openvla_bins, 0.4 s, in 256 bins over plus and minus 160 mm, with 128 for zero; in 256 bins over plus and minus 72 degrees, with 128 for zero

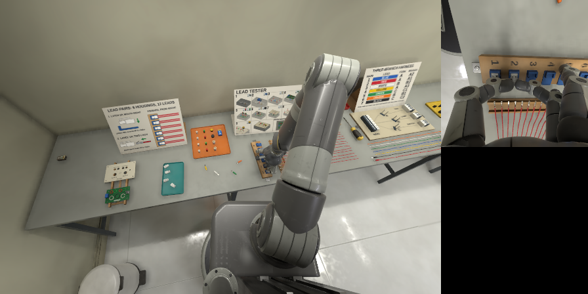R 279 104 1055, -1 47 88, -19 -87 46, 1, tips 0 -13 158, 30 96 176, 0 11 160, -30 95 176. Base. Camera 988, 0 -53 -85

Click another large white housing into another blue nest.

128 128 128 128 128 128 14 128 127 128 128 128 128 128 129 128 128 128 128 128 128 128
